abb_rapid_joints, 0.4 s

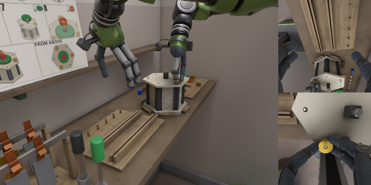R joints -42 14 72 36 -69 110, 415 152 138, 0 -3 -100, 23 -97 3, 17, tips 0 -18 144, 12 15 146, -12 17 147. L joints 36 4 94 35 -76 138, 475 403 202, -3 -21 -98, 99 -14 0, 99, tips 0 59 146, 12 -58 147, -12 -57 147. Torso joints 842. Base. Camera 134 777 351, 55 -75 -36, -81 -58 -3
T_ROB_R: MoveAbsJ [-41.6,13.9,71.5,36.0,-69.2,110.1], vmax, fine, tool0;
T_ROB_R: g_MoveTo 17.1;
T_ROB_R: Set_thumb [0.0,-18.1,144.5];
T_ROB_R: Set_index [11.5,15.3,146.3];
T_ROB_R: Set_middle [-11.5,17.0,146.8];
T_ROB_L: MoveAbsJ [35.7,3.6,94.3,35.5,-75.7,138.4], vmax, fine, tool0;
T_ROB_L: g_MoveTo 99.2;
T_ROB_L: Set_thumb [0.0,58.7,145.7];
T_ROB_L: Set_index [11.5,-57.6,146.6];
T_ROB_L: Set_middle [-11.5,-57.5,146.9];
Set_torso [842.4];
Set_base [0.0,0.0,0.0];

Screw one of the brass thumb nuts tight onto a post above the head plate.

T_ROB_R: MoveAbsJ [-41.7,13.3,73.7,35.6,-70.2,111.5], vmax, fine, tool0;
T_ROB_R: g_MoveTo 34.7;
T_ROB_R: Set_thumb [0.0,-27.8,144.7];
T_ROB_R: Set_index [11.5,26.8,146.6];
T_ROB_R: Set_middle [-11.5,25.8,146.7];
T_ROB_L: MoveAbsJ [35.7,3.7,94.1,35.5,-75.7,138.4], vmax, fine, tool0;
T_ROB_L: g_MoveTo 99.7;
T_ROB_L: Set_thumb [0.0,58.9,145.7];
T_ROB_L: Set_index [11.5,-58.0,146.5];
T_ROB_L: Set_middle [-11.5,-57.7,146.8];
Set_base [0.0,-0.1,0.0];
